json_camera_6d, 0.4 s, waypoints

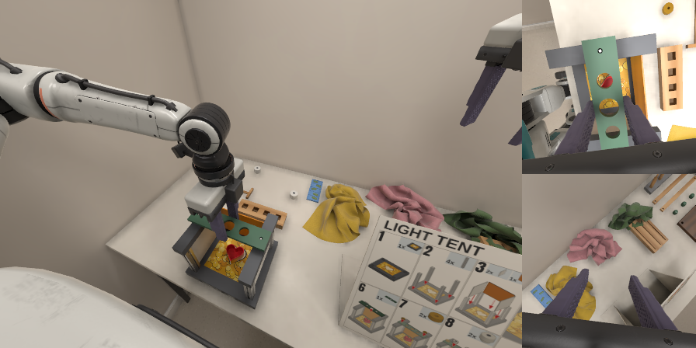R 447 -90 334, 33 65 68, 27 63 -73, 69. L -81 128 428, 0 75 66, 38 -61 69, 47. Base. Head 22 41. Camera 566, 0 -75 -66
{"right": {"position": [0.447, -0.090, 0.334], "rotation": [0.906, -0.423, -0.034, 0.267, 0.630, -0.729], "gripper": 0.069}, "left": {"position": [-0.081, 0.128, 0.428], "rotation": [-0.925, -0.250, 0.286, 0.380, -0.611, 0.695], "gripper": 0.047}, "base": [0.000, 0.000, 0.000], "head": [0.383, 0.717]}

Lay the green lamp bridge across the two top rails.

{"right": {"position": [0.447, -0.090, 0.335], "rotation": [0.906, -0.423, -0.025, 0.274, 0.629, -0.727], "gripper": 0.069}, "left": {"position": [-0.081, 0.131, 0.431], "rotation": [-0.922, -0.253, 0.294, 0.388, -0.607, 0.693], "gripper": 0.037}, "base": [0.000, 0.000, 0.000], "head": [0.373, 0.716]}
